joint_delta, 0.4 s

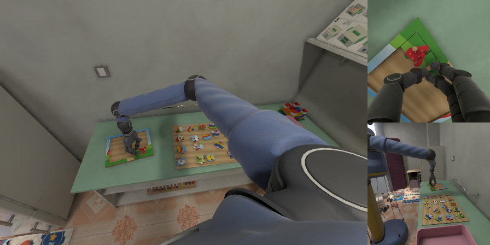R joints 75 20 -101 80 -72 -12 24, 795 -44 47, 1 0 -100, -59 81 -1, 0, tips 0 -13 176, 15 12 178, -15 3 175. Torso joints 823. Base. Head -31 45. Camera 128 -46 900, 60 -36 -71, -51 -86 0

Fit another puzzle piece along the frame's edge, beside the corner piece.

R494498498494506498491500t500506498i500490496m500500500 B500500500
